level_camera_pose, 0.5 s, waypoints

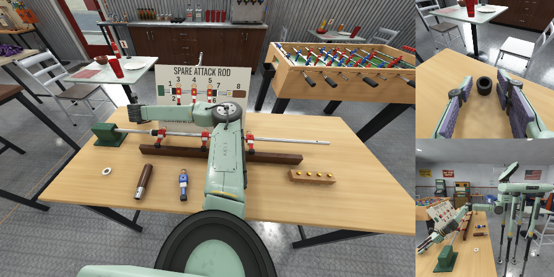R -370 465 641, -36 51 78, 91 0 42, 44. Base. Camera 494, 0 74 68, 100 0 0
R408616410464551578591500542044 B500500500

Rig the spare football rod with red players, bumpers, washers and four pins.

R408616410463552578590500543020
